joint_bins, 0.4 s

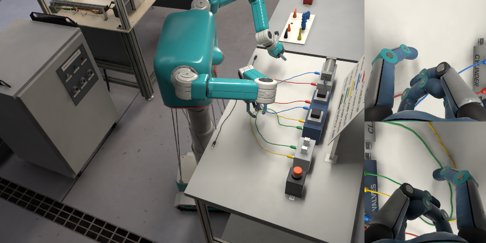R joints 84 18 -102 111 70 -98 -3, 331 -123 102, 26 -48 -84, -38 75 -55, 0, tips 0 16 97, 23 0 123, 0 -17 71, -23 0 123. L joints 80 59 -109 118 38 -68 -57, 465 307 104, 50 24 -83, 74 37 55, 0, tips 0 -17 97, 23 0 123, 0 16 71, -23 0 123. Torso joints 581. Base. Camera 319 -1294 1437, -21 63 -75, 98 13 -16

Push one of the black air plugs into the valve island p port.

123 128 120 160 156 129 214 0 128 128 128 128 128 128 128 128 128 128 128 128 119 139 126 154 133 93 183 0 128 128 128 128 128 128 128 128 128 128 128 128 128 128 128 128
